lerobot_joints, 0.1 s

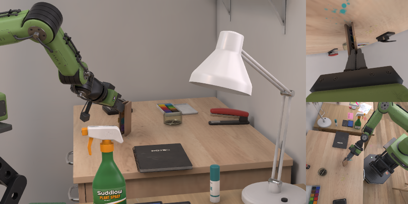R joints 80 74 36 110 -22 -14 -76, 446 -259 107, 84 9 -54, -4 99 9, 6. Torso joints 285. Camera -833 -1363 518, 78 58 -23, 59 -80 -3
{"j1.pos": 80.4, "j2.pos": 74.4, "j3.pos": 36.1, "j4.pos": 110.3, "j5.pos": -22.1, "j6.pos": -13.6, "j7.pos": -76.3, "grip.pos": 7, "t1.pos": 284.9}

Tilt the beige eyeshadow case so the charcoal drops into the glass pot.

{"j1.pos": 80.4, "j2.pos": 74.3, "j3.pos": 36.1, "j4.pos": 110.3, "j5.pos": -21.9, "j6.pos": -13.5, "j7.pos": -76.1, "grip.pos": 0, "t1.pos": 284.8}
